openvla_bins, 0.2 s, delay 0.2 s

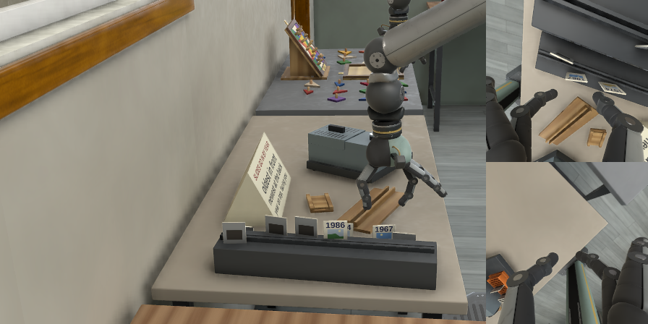R 513 -310 2285, 5 94 34, 83 -23 51, 27, tips 0 -23 145, 23 99 132, 0 21 147, -23 103 129. L 316 81 1465, 13 93 34, -99 12 4, 56, tips 0 51 145, 23 -103 128, 0 -23 147, -23 -103 128. Base. Camera 702, -6 -94 -34

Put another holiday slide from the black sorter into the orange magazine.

128 128 128 128 128 128 55 128 128 128 128 128 128 128 128 128 128 128 128 128 132 129 129 130 128 113 128 128 128 128 128 128 128 128 128 128 128 128 128 128 128
